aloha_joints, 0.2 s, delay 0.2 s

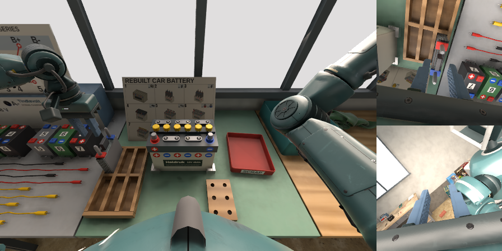R joints 77 0 34 95 -13 109 51, 214 -326 589, -92 40 -1, 37 85 -36, 34. L joints 109 63 -106 109 -81 88 -136, 427 301 235, 0 0 -100, 0 100 0, 31. Torso joints 429. Base. Head 0 43. Camera 112 0 561, 73 0 -69, 0 -100 0
[1.905, 1.103, -1.853, 1.902, -1.421, 1.541, -2.366, 0.28, 1.338, -0.002, 0.599, 1.665, -0.218, 1.900, 0.896, 0.31, 0.429, 0.000, 0.000, 0.000, 0.000, 0.758]

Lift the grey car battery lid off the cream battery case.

[1.904, 1.103, -1.854, 1.903, -1.421, 1.540, -2.365, 0.28, 1.208, 0.002, 0.385, 1.625, -0.426, 1.980, 0.725, 0.31, 0.429, 0.000, 0.000, 0.000, -0.002, 0.758]
